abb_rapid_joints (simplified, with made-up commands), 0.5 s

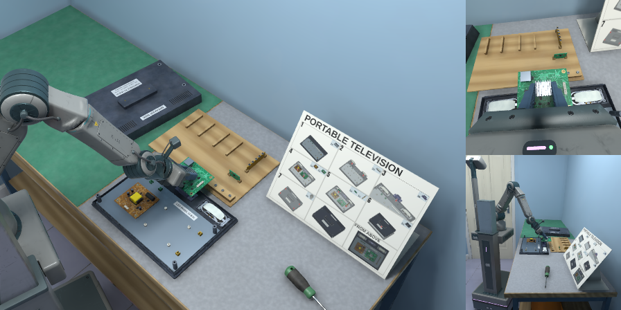R joints 112 31 3 119 -66 -21 37, -54 -560 96, 14 -67 -73, -97 -23 2, 31. Torso joints 542. Base. Camera -960 -158 1286, 56 -35 -75, -53 -85 -1
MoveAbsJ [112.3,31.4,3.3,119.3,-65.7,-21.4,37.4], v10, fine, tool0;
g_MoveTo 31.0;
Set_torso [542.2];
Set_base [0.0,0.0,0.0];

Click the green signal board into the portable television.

MoveAbsJ [124.4,28.6,-2.3,128.7,-81.1,-31.6,36.0], v300, fine, tool0;
g_MoveTo 0.0;
